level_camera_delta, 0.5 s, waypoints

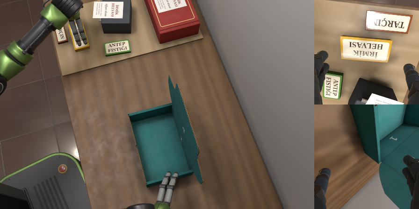R 51 1097 113, 37 71 60, -11 -61 78, 126, tips 0 -74 146, 12 71 147, -12 71 147. L -300 1119 743, 0 100 0, -30 0 95, 126, tips 0 76 145, 12 -74 146, -12 -74 146. Base. Camera 1208, 0 94 35, 100 0 0

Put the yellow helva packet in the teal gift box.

R500500500t500499500i500503500m500503500 L501527498500500500499t500499500i500500500m500500500 B500500500
